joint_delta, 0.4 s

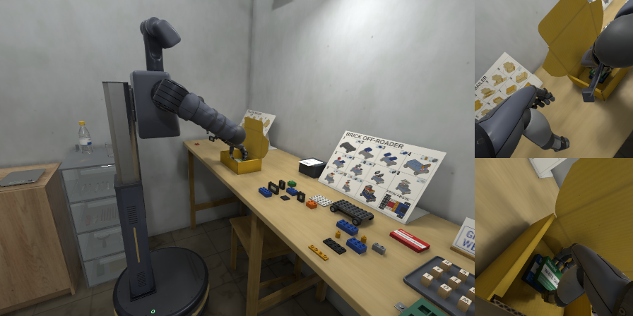R joints 59 -1 -92 82 19 -100 75, 503 50 34, 2 -37 -93, 100 2 1, 53, tips 14 10 124, 21 79 125, 4 77 126, -13 71 122, -27 73 109. L joints 45 80 -56 133 55 -57 40, 435 273 169, 0 0 -100, -95 31 0, 80, tips 15 1 124, 21 -95 125, 4 -94 125, -13 -95 121, -27 -93 108. Torso joints 806. Base. Camera -94 -1082 477, 44 84 -32, 89 -45 3

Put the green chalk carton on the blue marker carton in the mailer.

R500500500500501501500514t501491500i500510500m500510500r500512500l500512500 L500500500500500500500504t500502500i500498500m500498500r500498500l499497498 B500500500
